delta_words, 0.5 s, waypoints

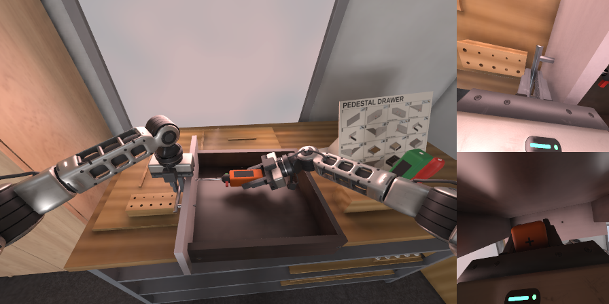R 56 456 378, -90 44 -2, 4 3 -100, 42. L -153 441 334, 0 100 -2, 100 0 4, 11. Base. Camera 539, 0 66 75, 100 0 0

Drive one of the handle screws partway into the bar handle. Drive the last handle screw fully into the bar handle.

R left 7 down 2 tipnear 1 ccw 1 tipleft 2 close 10 L right 8 near 1 cw 1 tipright 2 close 11
